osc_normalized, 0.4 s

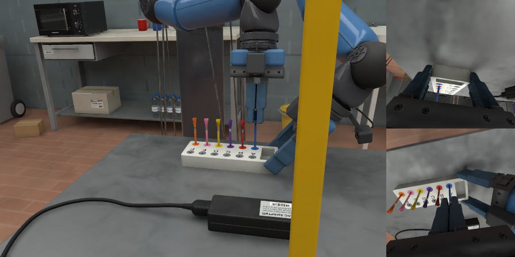R 523 57 91, 25 -9 -97, 33 95 0, 6. L 553 89 22, -21 -60 -77, 94 -33 0, 70. Camera 1131 -83 312, -93 3 -36, 5 100 -5

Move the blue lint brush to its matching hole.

[-0.002, -0.002, -0.053, 0.000, 0.000, 0.000, 1.00, 0.000, 0.000, 0.000, 0.000, 0.000, 0.000, -0.19]
